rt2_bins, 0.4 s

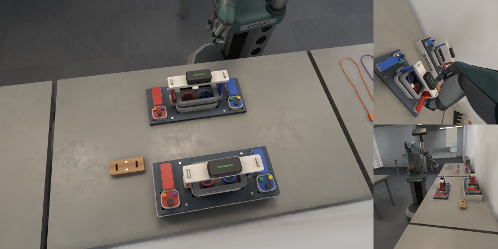R 339 366 263, 41 -4 -91, 14 99 2, 30, tips 15 15 124, 15 78 126, 6 43 74. Base. Camera 607 862 826, -15 -36 -92, -95 32 3

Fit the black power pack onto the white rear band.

1 128 128 128 128 128 128 174 128 128 128 128 128 128 128 128 128 128 128 128
